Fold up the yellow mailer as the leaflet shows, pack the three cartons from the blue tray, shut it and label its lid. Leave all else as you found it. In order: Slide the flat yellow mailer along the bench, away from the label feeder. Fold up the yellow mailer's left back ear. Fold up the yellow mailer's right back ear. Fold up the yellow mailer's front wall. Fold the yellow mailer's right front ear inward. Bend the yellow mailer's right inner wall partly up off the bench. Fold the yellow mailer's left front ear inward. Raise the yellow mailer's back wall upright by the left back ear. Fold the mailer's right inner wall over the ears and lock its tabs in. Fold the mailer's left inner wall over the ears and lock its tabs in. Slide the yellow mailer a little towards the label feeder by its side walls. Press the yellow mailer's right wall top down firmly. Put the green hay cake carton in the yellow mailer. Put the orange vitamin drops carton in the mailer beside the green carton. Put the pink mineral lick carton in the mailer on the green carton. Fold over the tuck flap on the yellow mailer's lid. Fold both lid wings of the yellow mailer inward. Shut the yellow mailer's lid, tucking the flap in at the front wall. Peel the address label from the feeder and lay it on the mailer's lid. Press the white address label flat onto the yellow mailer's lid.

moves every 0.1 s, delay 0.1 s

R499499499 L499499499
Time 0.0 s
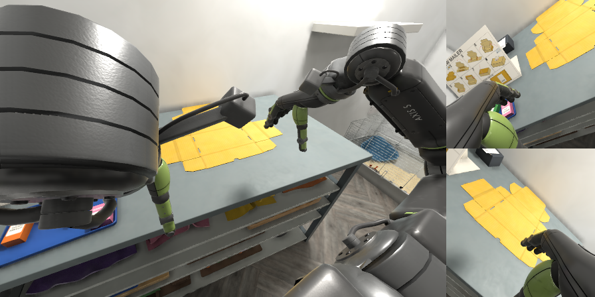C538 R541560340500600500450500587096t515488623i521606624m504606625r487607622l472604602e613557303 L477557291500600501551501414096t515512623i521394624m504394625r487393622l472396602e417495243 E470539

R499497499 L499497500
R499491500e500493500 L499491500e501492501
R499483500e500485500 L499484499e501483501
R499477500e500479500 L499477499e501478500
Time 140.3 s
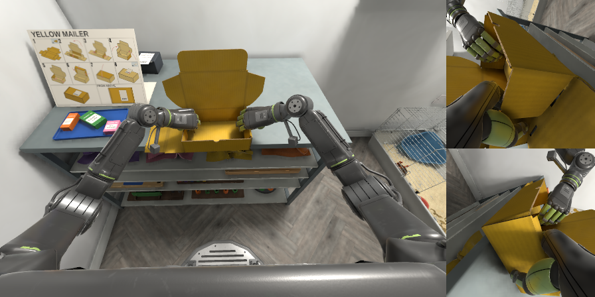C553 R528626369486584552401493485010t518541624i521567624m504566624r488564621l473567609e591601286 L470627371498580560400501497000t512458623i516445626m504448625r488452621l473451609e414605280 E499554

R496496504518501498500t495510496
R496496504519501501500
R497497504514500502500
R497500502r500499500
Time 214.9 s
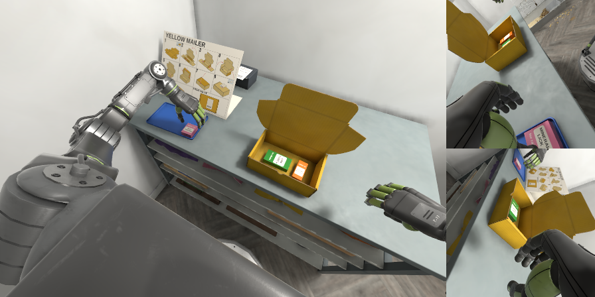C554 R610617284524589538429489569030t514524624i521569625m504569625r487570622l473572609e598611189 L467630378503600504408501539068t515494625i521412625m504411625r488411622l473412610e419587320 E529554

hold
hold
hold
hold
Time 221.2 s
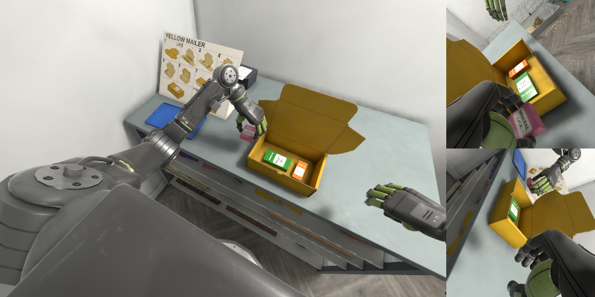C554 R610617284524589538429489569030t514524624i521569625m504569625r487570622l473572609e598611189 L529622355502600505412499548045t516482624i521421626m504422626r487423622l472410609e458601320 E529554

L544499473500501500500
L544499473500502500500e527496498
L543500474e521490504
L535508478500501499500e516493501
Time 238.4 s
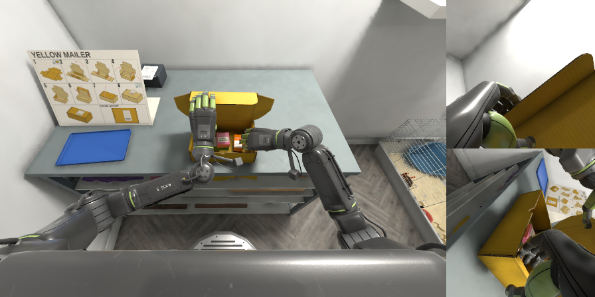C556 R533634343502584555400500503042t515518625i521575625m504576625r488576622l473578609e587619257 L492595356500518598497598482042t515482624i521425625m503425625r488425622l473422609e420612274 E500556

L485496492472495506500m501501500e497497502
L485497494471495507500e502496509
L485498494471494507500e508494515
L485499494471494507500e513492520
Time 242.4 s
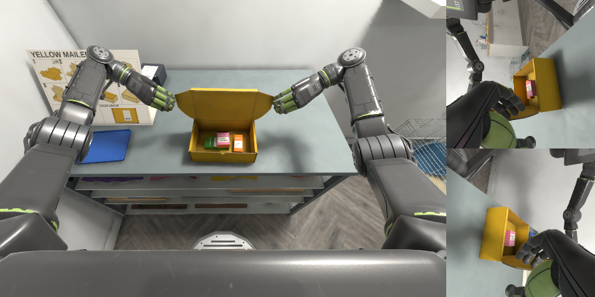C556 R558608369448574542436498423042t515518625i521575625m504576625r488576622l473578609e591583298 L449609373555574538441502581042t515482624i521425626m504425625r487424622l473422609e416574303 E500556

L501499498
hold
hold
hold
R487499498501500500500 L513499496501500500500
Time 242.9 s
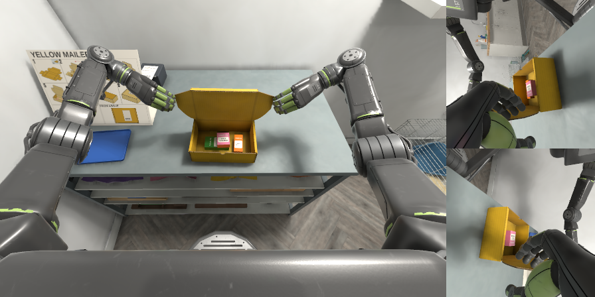C556 R558609369448574542436498423042t515518625i521575625m504576625r488576622l473578609e591583298 L450609373555574538441502581042t515482624i521425626m504425625r487424622l473422609e416574303 E500556

R473499497502500500500 L527499494502500500500
R468499496503500500500 L532499494503500500500
R471499497503500500500 L529498495503500500500
R483498498 L517499496
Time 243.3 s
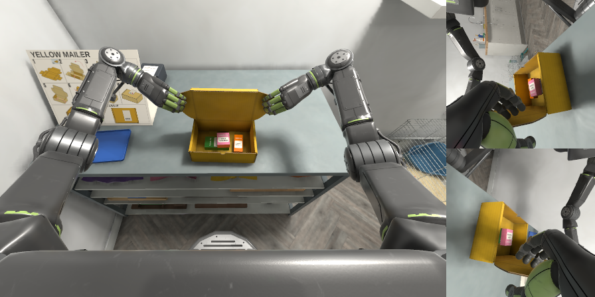C556 R547609369448573544436500423042t515518625i521575625m504576625r488576622l473578609e588587297 L461609371555573541441499581042t515482624i521425626m504425625r487424622l473422609e417580301 E500556

L506499498
R500499499
hold
hold
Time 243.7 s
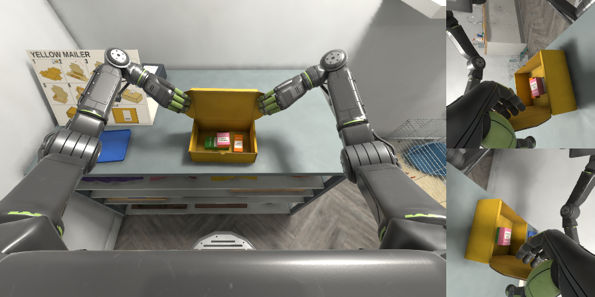C556 R545609369448573544436501423042t515518625i521575625m504576625r488576622l473578609e587588297 L464609371555573541441499581042t515482624i521425626m504425625r487424622l473422609e418582300 E500556

hold
R500498498
L499498498
R500498498
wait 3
Rt500506500i500495500m500495500r500495500l500496500 Lt500495500i500506500m500505500r500505500l499506501
hold
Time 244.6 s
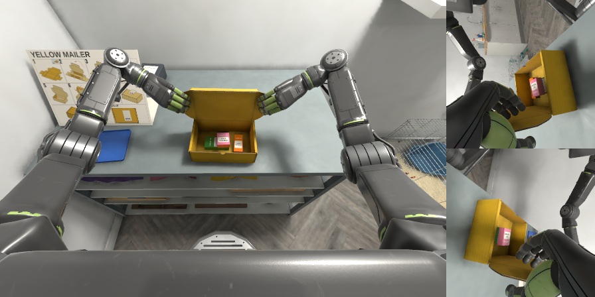C556 R545608368448573544436501423042t515518625i521575625m504576625r488576622l473578609e587588297 L463609371555573541441499581042t515482624i521425626m504425625r487424622l473422609e418582300 E500556

Rt500506500i500495500m500495500r500495500l500496500 Lt500495500i500506500r500505500l500506500
Rt500505500i500495500m500495500r500495500l500496500 Lt500495500i500506500m500505500r500505500l500505500
Rt500505500i500495500m500495500r500495500l500496500 Lt500496500i500506500m500505500r500505500l500505500
Rt500505500i500495500m500495500r500495500l500496500 Lt500496500i500506500m500505500r500505500l500505500
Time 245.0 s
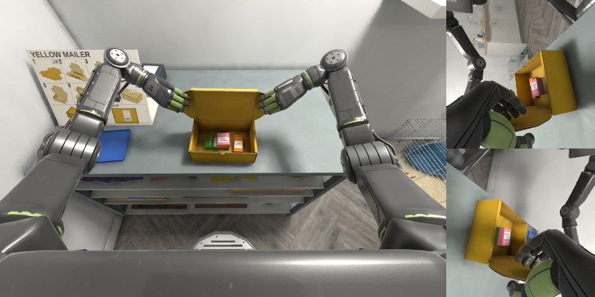C556 R545608369448573544436501423030t515525625i521569625m504570625r488570622l473573609e587588297 L463609371555573541441499581031t515477624i521432626m504430625r488430622l473429609e418582300 E500556

Rt500505500i500495500m500495500r500495500l500495500 Lt500495500i500506500m500505500r500505500l500505500
Rt500505500i500495500m500495500r500495500l500495500 Lt500495500i500506500m500505500r500505500l500505500
Rt500505500i500495500m500495500r500495500l500495500 Lt500495500i500506500m500505500r500506500l500505500
Rt500500499i500495500m500495500r500499500l500494500 L500499499t500495500i500506500m500505500r500501500l500506500
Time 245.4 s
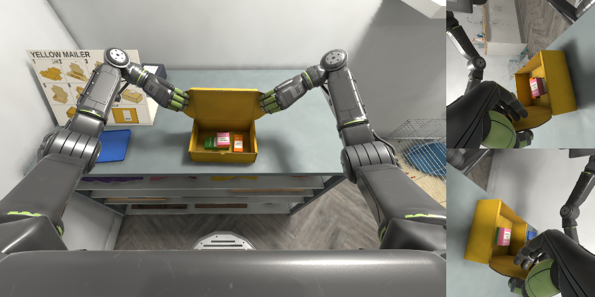C556 R545608369448573544436501423018t515530625i521563625m504563625r488564622l472567609e587588297 L463609371555573541441499581018t515472625i521440626m504437625r487436622l472435609e418582300 E500556

Ri500495500m500495500l500494500 Lt500501500i500507500m500505500l500506500
Ri500495500m500495500l500494500 Li500507499m500505500l500501500
Ri500495500m500495500l500494500 Lm500505500
R500499499501500500500i500495500m500495500l500499500 Lm500505500
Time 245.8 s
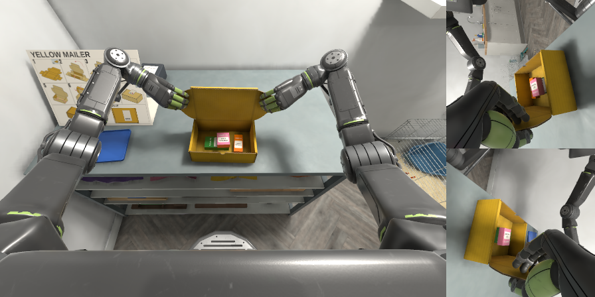C556 R545608369448573544436501423013t515530624i521557626m504557625r488563622l472561610e587588297 L464609371555573541441499581011t515471625i521447626m504443625r487437622l472439610e418582300 E500556

Ri500495500m500495500 Lt500497500i501500500m500501500r500501500l500501500
R501499499500500500500t501505499i500498499m500499499r500499500l501498499 Lt501488498i500503499m500502499r500502499
Rt501514497i499495497m500497498r500498499 Lt502480494i499508497m500504497r500503499
Rt502522493i499492495m500495496r500497499 Lt503476491i499511495m501507496r500503499l500502499
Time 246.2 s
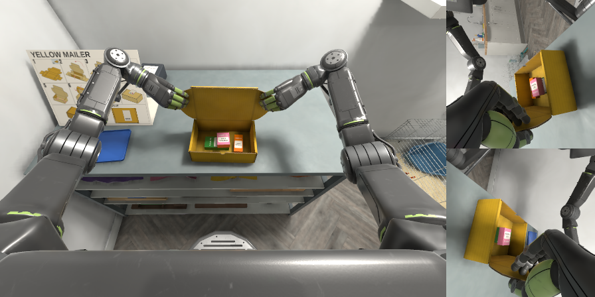C556 R545608369448573545436501423009t515529624i521552626m504554626r488563622l472559610e587588297 L463609371555573541441499581008t515470625i521450625m504444626r487438622l472439610e418582300 E500556

Rt502521493i499492496m500493496r500497499 Lt502481493m501509495
Ri500493497m500490495l500498499 Li499512495m501511495
Lr500501500
Ri499492497m501489495r500499500
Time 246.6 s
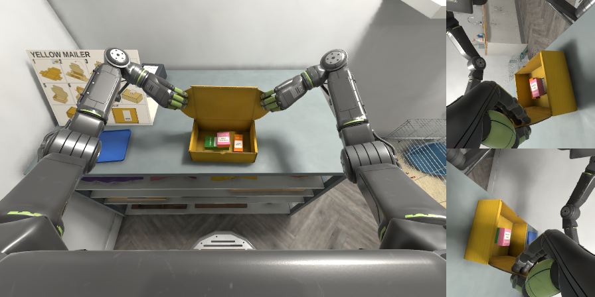C556 R545609369448573544436501423002t515536623i521549623m504556626r488560621l472558609e587588297 L463609371555573541441499581001t515465623i522452624m504444625r487440621l472441609e418582300 E500556

Lt502482493m500509496r500501500
R499498498500503500500t502517494i499492497m501489495 L500499498500497500500
R498498497499510500500 L501499497499490500500
R497497496498515500500 L502498496498484501500
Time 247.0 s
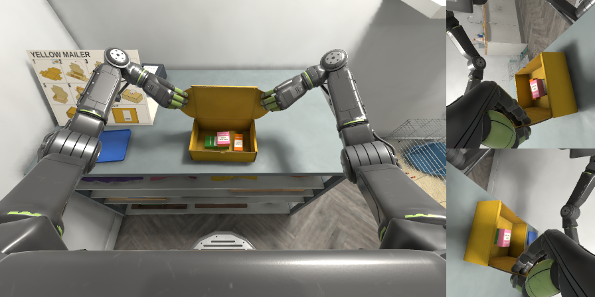C556 R545608369448573544436501423001t515535623i520548623m504554625r488559621l472557608e587589297 L464609371555573541441499581001t515465624i521453624m504446625r487441621l472441609e417582300 E500556

R497497495498518500500 L502498495498482501500
R498497495498519500500 L502498496498482500500
R498497496498518500500 L502498496498482500500
R498497496498518500500 L502498495499481501500t504481493m501509495r500502500e487509484
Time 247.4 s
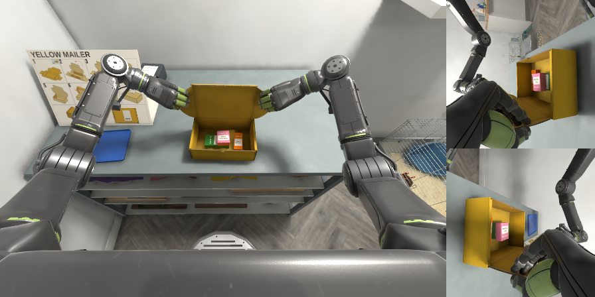C556 R543608367461575554419499442001t514535623i521547624m504554626r488559621l472557609e590595290 L465609370542575551422501563001t514466624i521453624m503445626r487441621l472441609e413589293 E500556

R498497495499519500500 L501498495499481501500
R499497495499519500500 L501498495499481501500
R499498495499519500500 L501499494499481501500
R499498495500520499500t505518494m501488494r500498499 L501499494500481501500m501511495r501504499
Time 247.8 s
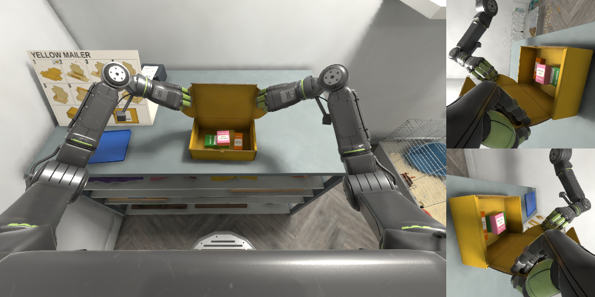C556 R542608366474576559408498462001t513535623i521547623m504555626r488559621l472559609e591601284 L466609369529576558410501543002t513465623i521453624m503444626r487441622l472440609e408594286 E500556

R499498495500520499500 L501499494500481501500
R499498495500520499500 L501499494500480501500
R498498495501521499500 L501500495500479502500
R498498496501521499500 L502500495500480502500t506482493i499510495r500506498
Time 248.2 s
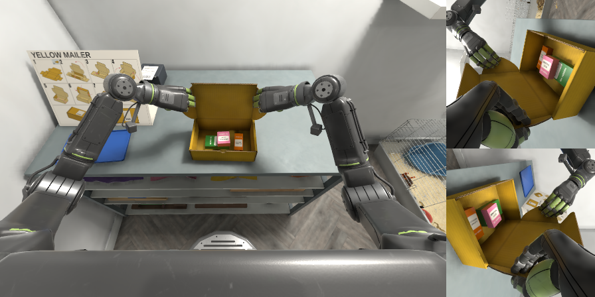C556 R539608364493577563400499490002t513534623i521547623m505556626r488561621l473560609e590606279 L468608366511576564401501515002t513466623i521453624m504443626r488439622l472439609e406597281 E500556

R498498496500521499500t507519493m500486493 L502500495500480502500
R496498496500521499500 L504500495500479502500
R492499494500520498500 L508500494500480502500t508481494i497506497
R488499492502517499500 L513501492502483501500
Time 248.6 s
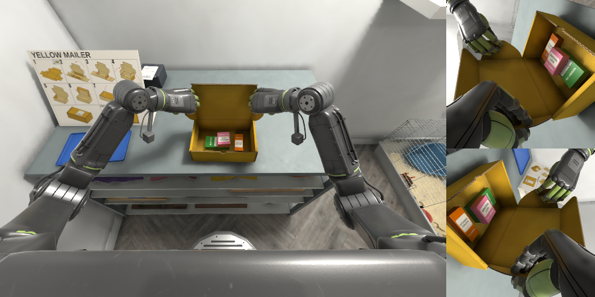C556 R536608362511577563401501517002t512534623i521546623m504556626r487561621l472561609e586609277 L472608364492576564401499489002t512466623i524456623m504443626r488439622l472439609e408601279 E500556

R484501489508511500500 L516504488506489500500
R483504486513506500500 L516506485511494500500i497508496m501509495
R487507484516503500500m501491495l500500501 L512508484515497500500
R494509485517501500500e500518461 L506510485517500500500i498510495m501504498
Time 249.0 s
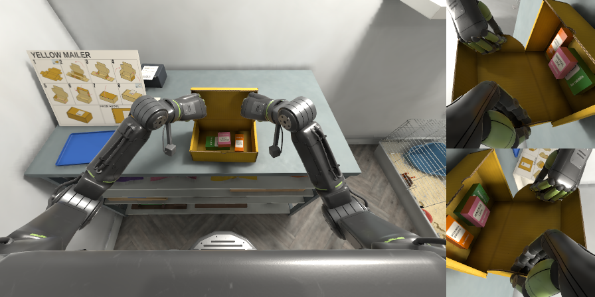C556 R530609358523570568406499533000t515535623i521547624m504551624r488558620l473557608e580615271 L477610359481570569404501473000t514465624i522453624m504449624r488445620l472441609e413607275 E500556

R498511486517499499500i499491496m501495497e504515458 L501512486518501500500
R500512487518498499500l500498500e508511458 L499514486518502500500m500502499
R501512488518497499500t503519493i498489495m501494497e510507459 L499515488517503501500
R502513488517496498500e508504462 L498516489517504502500
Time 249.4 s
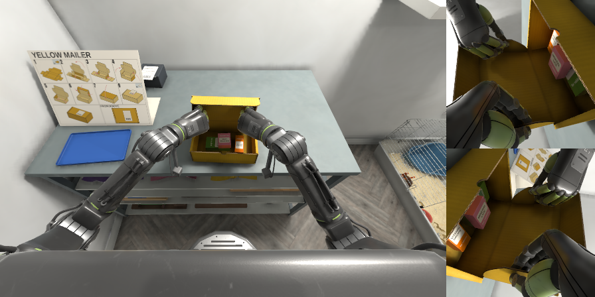C556 R529613353523550584405491531000t517536623i522548624m504550624r488558620l473557610e582621254 L478613355482549585404509475000t514465624i524454624m505449624r488445620l472441609e411614260 E500556

R502514490517496497500e506502465 L497517490517504502500
R502515491518496497500i499488495l500499500e503501469 L497519491517504502500
R502515492518496497500e500501472 L497519492518504502500t507481493i496511495m500502499
R502513493515497497500e498501478 L497517493515503503500
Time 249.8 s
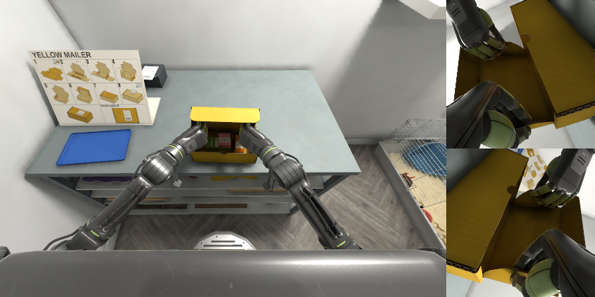C556 R529619349519525595403488522000t516536623i519548624m504549624r488558620l473555609e585623238 L478619351487525596402513484000t514465624i524454624m504449624r488445620l472441609e411618245 E500556

R501507496508498499500t503519493m500495498l500499499e498500489 L499511496508502502500
R500501499503499500500 Li501511495
Lt509484494i502509496m500501499
Lt509482493i502510495
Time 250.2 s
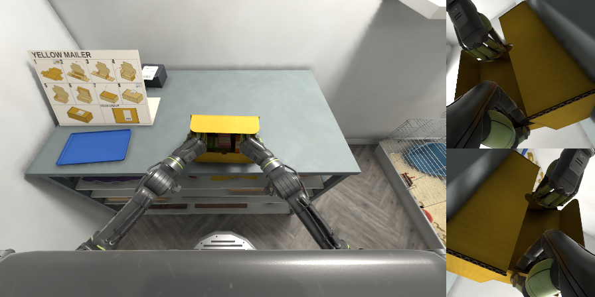C556 R530622347516511598402488517000t515535623i517548624m504549624r488558620l473554609e585623232 L477622349490510599401513489000t513465624i517453624m504449624r488445620l472441609e414620237 E500556

Lt506488496i501508497m500501500
Lt501497499i500502499m500501500
Lt500502500i499499500m500499500r500498500l500498500
Lt500504500i499496500m500496500r500496500l500496500
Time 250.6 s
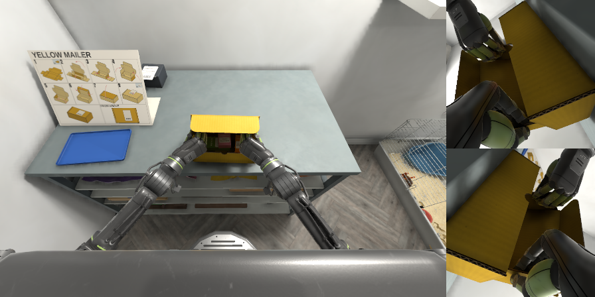C556 R530622347516511598402488517000t515535623i517548624m503549624r488558620l473554608e585623232 L477622349490510599401513489000t512466624i518453624m504449624r488445620l472441609e414620237 E500556

Lt501505500i498490500m500491500r500493500l500493500
Rt502519493i502488494 Lt503515500i499473500m500483501r500488501l500487501
Lt503513500i501476500m500484501r500489501
Lt502506500i503486500m500491501r500490501
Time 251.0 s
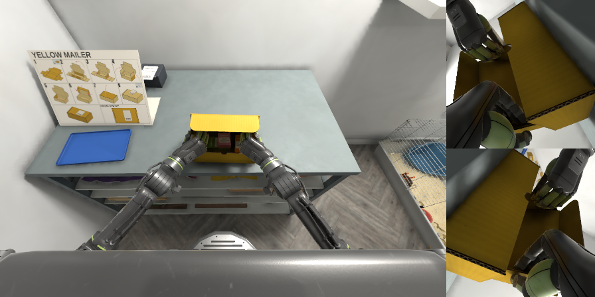C556 R530622347516511598402488517000t514535623i519548624m503549624r488558620l473554608e584623232 L477623349490511599401512489023t513476624i517439625m504436624r488436621l472431609e414620237 E500556

Li503495501m500496501
Lt500497501i503499501
Lm500498500
Rm501496498 Lt500499500i501500500
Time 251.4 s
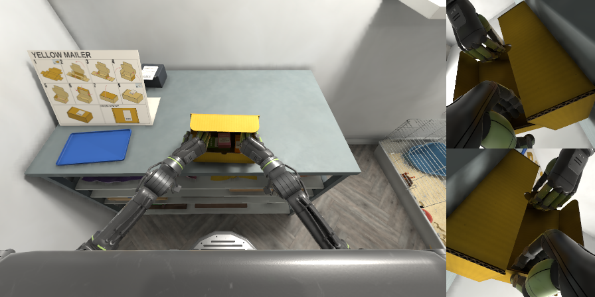C556 R530622347516510598402488517000t515535623i521547624m503549624r488558620l473554608e585623232 L477623349490511599401512489035t515479624i520429626m504430625r488428621l472427610e414620237 E500556

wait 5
L500500500
hold
hold
L497499488
L494499476
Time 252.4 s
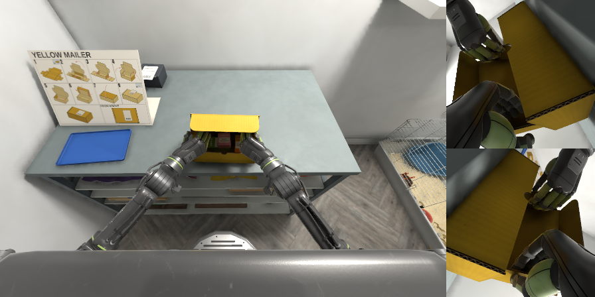C556 R530622347516510598402487517000t515535623i521547624m504549624r488558620l473554608e584623232 L477623349490511599401512489034t515478624i521429625m504428625r488428621l472427610e414620237 E500556

L492500470497501501500
L489500472493502501500
L484502481486506501500
L480503490478509502500
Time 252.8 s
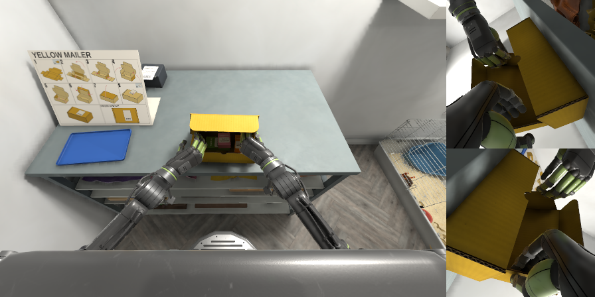C556 R530622348516510598402487517000t515535623i521547624m504549624r488558620l473554608e584623233 L474623338492516598401511490034t515478624i521429625m504428625r488428621l472427610e408616228 E500556

L478504495475509502500
L478503497475508502500
Ri498487494m501497499 L480489507479500497500
L484472519485491491500
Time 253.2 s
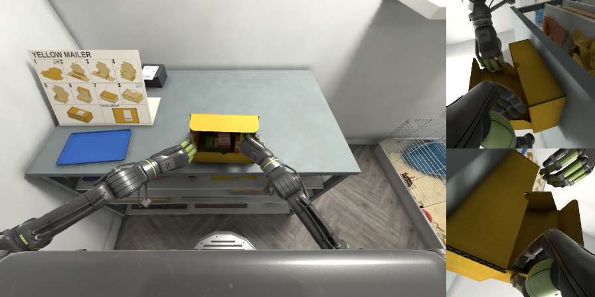C556 R530622347516510598402488517000t515535623i521547624m504549624r488558620l473554608e585623232 L465626334503548587400506500034t515478624i521429625m504428625r488428621l472427610e382592245 E500556

L491463525491486487500
L494459528495483486500
L501458527494481486500
L508458524492481487500
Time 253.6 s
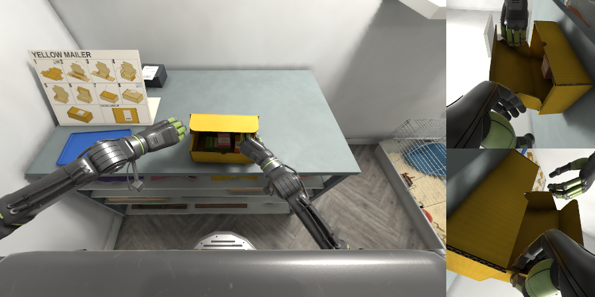C556 R530622347516510598402488517000t515535624i521547624m505549625r488558620l473554608e585623232 L459612344497562578405523479034t515478624i521429625m504428625r488428621l472427610e381587252 E500556

L523464515488483490500
L538472505484487492500
L546479498482490494500
L548483494481492495500
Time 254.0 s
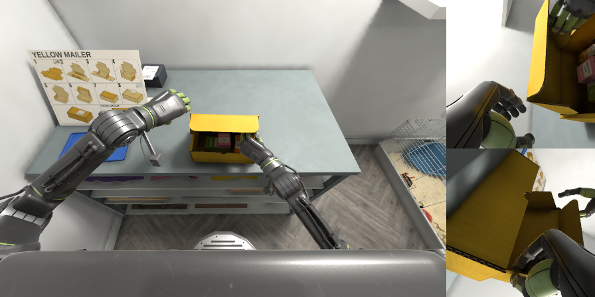C556 R530622347516510598402488517000t515535624i521547624m505549625r488558620l473554608e585623232 L469597350491576564418531451034t515478624i521429625m504428625r488428621l472427610e396598269 E500556

L547484493481492496500
L546483493481492496500
L546483494481492495500
L544484494481493495500
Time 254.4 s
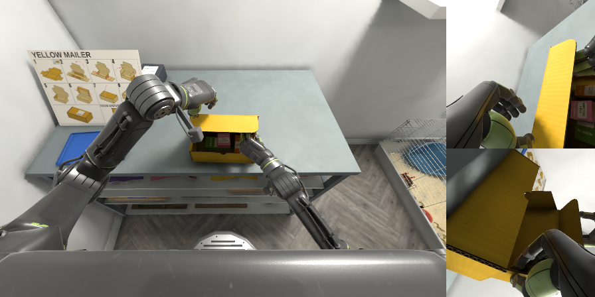C556 R530622347516510598402488517000t515535624i521547624m505549625r488558620l473554608e584623232 L487591347491591541426522436034t515478624i521429625m504428625r488428621l472427610e420597292 E500556

L529489495488496497500e531485519
L510496497496498499500
hold
hold
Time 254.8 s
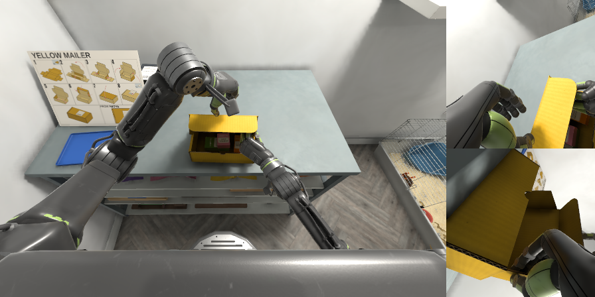C556 R529622347516511598402487517000t515535624i521547624m505550625r488558620l473554608e584623232 L502587344493598520434510426034t515478624i521429625m504428625r488428621l472427610e434592300 E500556

Ri498486493m500498499
hold
L499502500499500501500t500511500i500488500m500489500r500489500l500488500e497498501
L498508502498500502500t500519500i500481500m500483500r500482500l500481498e492493503
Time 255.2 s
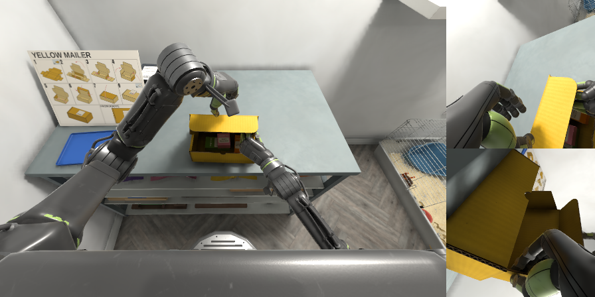C556 R530622347516511598402488517000t515535624i521547624m505550625r488558620l473554608e584623232 L502587344493598520434511426034t515478624i521429625m504428625r488428621l472427610e434592300 E500556

L498512504496500503500m500483500r500483500l500483498e491492504
L498514504496500504500
L498514503497500503500
L499514502497500502500
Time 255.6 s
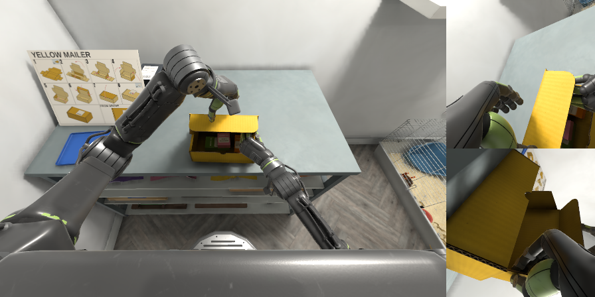C556 R530622347516511598402488517000t514535624i520547624m505550625r488558620l473554608e584623232 L501592345489598515433504425070t515496624i521411625m504411625r488410622l472407608e432589301 E500556

L499514500
L499515499
L499512499
hold
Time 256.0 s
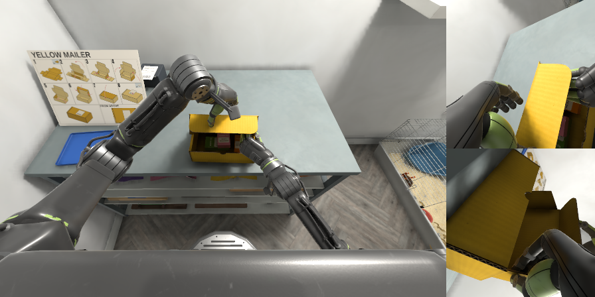C556 R530622347516511598402487517000t514535624i520547624m505550625r488558620l473554608e584623232 L501597346487598512433500425072t515497624i521410625m504410625r488410621l472407608e431592300 E500556

hold
Rt503519494 Lt501499501
hold
Rt502511497i500492496m500499499 L499501499t501498501
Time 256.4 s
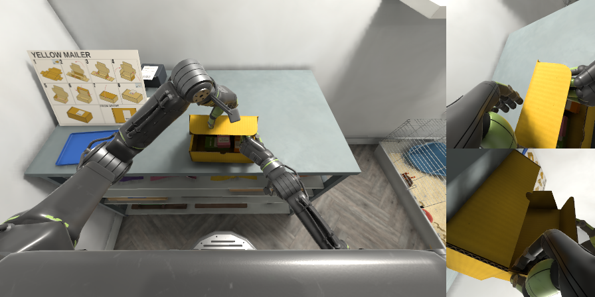C556 R530622347516510598402488517000t515535624i520547624m505550625r488558620l473554608e584623232 L501599346487598512433500425073t515498624i521410625m504410625r488410621l472407608e431592299 E500556

Rt500501499i500499500m500499500
Rt500498499i500502500m500502500r500502500l500502500
Rt500496499i500505500m500504500r500504500l500504500 Lt501498500
Rt500492500i500513500m500510500r500510501l498510501
Rt501484500i500524500m500520501r500512501l498519501
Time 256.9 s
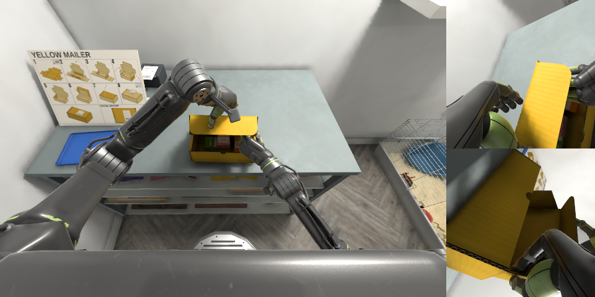C556 R530622347516510598402488517003t514531624i520548625m505551625r488559620l473556608e584623232 L501599346486598512433500425072t515498625i521410625m504410625r488410621l472407608e431592299 E500556

Rt501484500i500519501m500516500r500510501l500519500 Lt501497500
Rt501493500i500512500m499512500l501515499 Lt502497500
Rt500503500i500504500l502510498
Lt502497500
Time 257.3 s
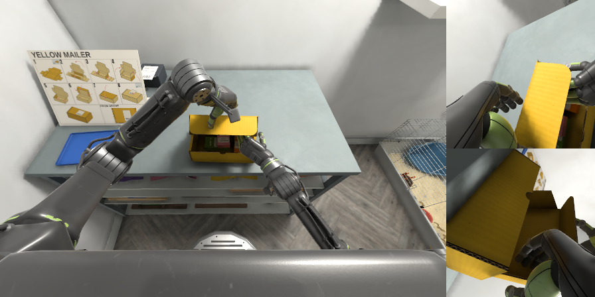C556 R530622347516510598402487517039t515516624i521569625m505570625r488571621l473576609e584623232 L501599346486598512433500425072t514498624i521410625m504410625r488410621l472407608e431592299 E500556

Rt500505500
Rl499503500 Lt502496500
Rl500502500
Lt502496501
Rl500499500
R500499493l499497501
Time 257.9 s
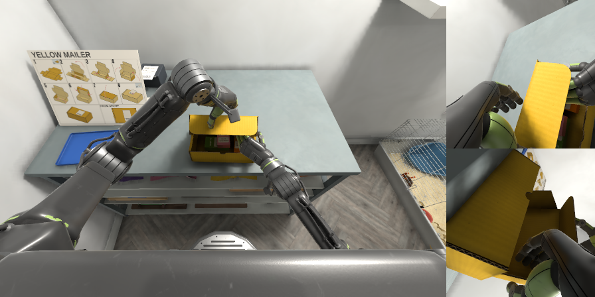C556 R530622347516510598402487517034t515522624i521571625m504572625r488572621l474582608e584623232 L501599346486598512433500425072t514497624i521410625m504410625r488410621l472407608e431592299 E500556

R502499481l499496501 Lt503496501
R505499472497500500500l499496501
R508500469493500501500l499494501
R512502473487499502500l499493501 Lt502496500
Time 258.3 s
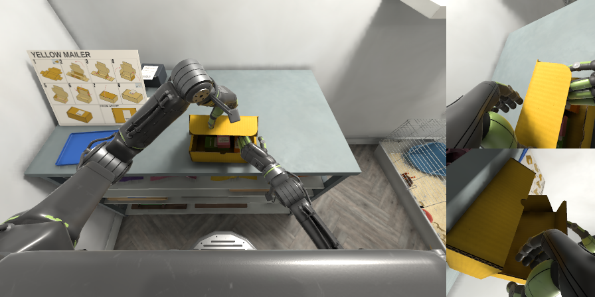C556 R531622340515512598402488517034t515522624i521571625m504572625r488572621l474579609e586621225 L501600346486598512433500425072t515497625i521410625m504410625r488410621l472407608e431592299 E500556

R516505481479498502500l499496500
R519506488474498502500l500499500
R520506491472497503500 Lt501499500
R520504499472499505500
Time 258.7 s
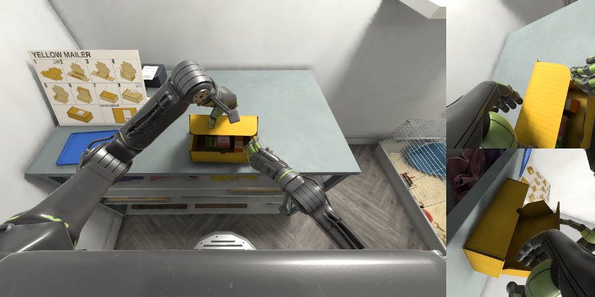C556 R537625331513540591402490518034t515522624i521571625m504572625r488572621l472573609e602613226 L501600346487598512433500425070t516495625i521410625m504410625r488410621l472407608e431593299 E500556

R520498515474504508500
R519493530477508510500
R517489542480510511500 Lt500499500
R511490548483508510500e490498549
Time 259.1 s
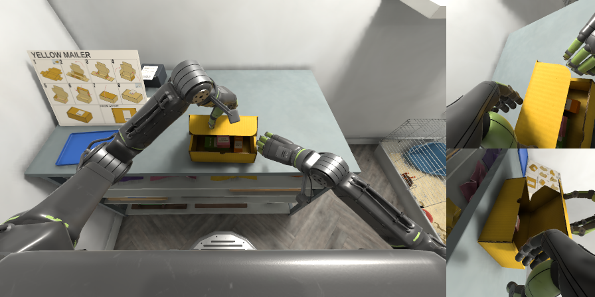C556 R546626336510573568405487527034t515522624i521571625m504572625r488572621l473574609e614603244 L501600346487598512433500425070t516496625i521410625m504410625r488410621l472407608e431593299 E500556

R501496551485501506500e482499553
R492501550488494503500 Lt500499500
R486504550491489501500 Lt501500500
R482507547491487499500 Lt501500500
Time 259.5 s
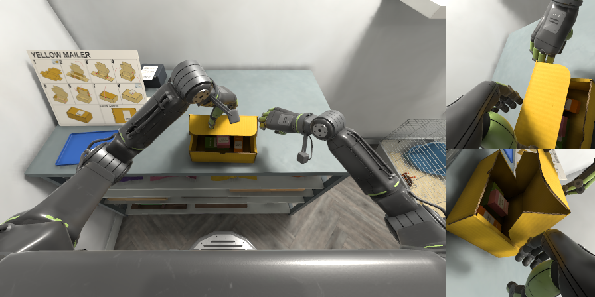C556 R548625358503588548407485534034t515522624i521571625m504572625r488572621l473574609e607601267 L501600346487598512433500425071t515496624i521410625m504410625r488410621l472407608e431593299 E500556

R479507545491487500500 Lt500501500
R474508537491488502500
R467511522491491504500
R463512510491493505500
